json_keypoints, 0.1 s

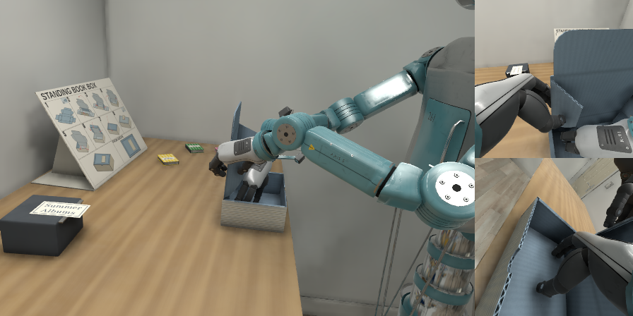R 575 18 17, 12 -5 -99, 44 90 1, 67, tips 15 5 124, 19 86 125, 4 90 125. L 629 83 143, 8 -64 -76, -99 -12 0, 25, tips 14 -24 123, 21 -63 125, 5 -65 125. Base. Camera 601 870 439, 2 -95 -32, -100 -5 8
{"right": {"points": [560.5, 23.7, 136.3, 556.1, -21.3, 16.9, 594.6, 57.2, 17.9], "thumb": [14.9, 5.2, 124.0], "index": [19.5, 85.6, 125.1], "middle": [4.4, 89.8, 125.0]}, "left": {"points": [620.0, 159.7, 234.6, 606.9, 80.2, 142.9, 651.9, 85.5, 143.0], "thumb": [14.3, -24.1, 123.1], "index": [21.5, -63.4, 124.7], "middle": [5.2, -65.5, 124.5]}, "base": [0.0, 0.0, 0.000]}

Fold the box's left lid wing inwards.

{"right": {"points": [559.5, 22.5, 125.4, 553.1, -25.3, 6.5, 593.1, 56.2, 6.2], "thumb": [15.2, 4.6, 124.2], "index": [21.1, 89.6, 125.2], "middle": [4.4, 90.0, 125.0]}, "left": {"points": [622.7, 173.7, 234.6, 600.4, 93.0, 142.9, 663.3, 100.5, 143.0], "thumb": [15.3, -15.1, 124.1], "index": [20.5, -73.4, 124.7], "middle": [4.2, -72.5, 124.5]}, "base": [0.0, 0.1, 0.000]}
